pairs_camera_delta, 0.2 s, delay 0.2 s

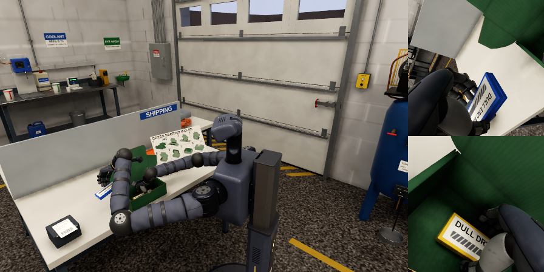R -379 370 1532, 4 91 41, -71 -26 65, 61, tips 16 9 124, 22 86 126, 4 85 126, -12 85 122, -27 88 109. L -474 253 1237, -22 97 14, 71 26 -65, 46, tips 15 -18 124, 21 -80 125, 4 -77 125, -13 -69 121, -27 -75 109. Base. Camera 1739, -2 -92 -38

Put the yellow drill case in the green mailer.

R: position x=+0 y=-6 z=-2 grip=+6 thumb thumb_x=-1 thumb_y=-4 thumb_z=+0 index index_x=+0 index_y=+2 index_z=+0 middle middle_x=+0 middle_y=+2 middle_z=+0 ring ring_x=+0 ring_y=+3 ring_z=+0 little little_x=+0 little_y=+2 little_z=-1 | L: position x=+0 y=-1 z=+0 grip=-15 thumb thumb_x=+4 thumb_y=-41 thumb_z=-15 index index_x=-1 index_y=+29 index_z=-8 middle middle_x=+1 middle_y=+12 middle_z=-3 ring ring_x=+0 ring_y=+0 ring_z=+0 little little_x=+0 little_y=+0 little_z=+0 | base forward=+0 left=+0 turn_left=+0.0
